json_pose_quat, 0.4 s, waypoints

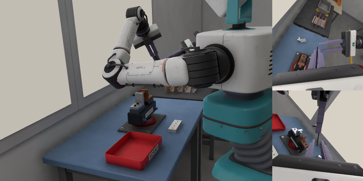R 499 -102 1134, 62 68 -39, 77 -44 46, 24. L 502 -55 1165, 14 -59 -79, -63 -67 39, 4. Base. Camera -344 812 1355, 73 -63 -27, -66 -75 -6
{"right": {"position": [0.499, -0.102, 1.134], "rotation": [0.082, -0.650, -0.523, -0.545], "gripper": 0.024}, "left": {"position": [0.502, -0.055, 1.165], "rotation": [0.274, 0.899, -0.298, 0.168], "gripper": 0.004}, "base": [0.000, 0.000, 0.000]}

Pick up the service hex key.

{"right": {"position": [0.498, -0.108, 1.100], "rotation": [0.158, -0.713, -0.487, -0.479]}, "left": {"position": [0.510, -0.049, 1.192], "rotation": [0.166, 0.835, -0.459, 0.253], "gripper": 0.000}}
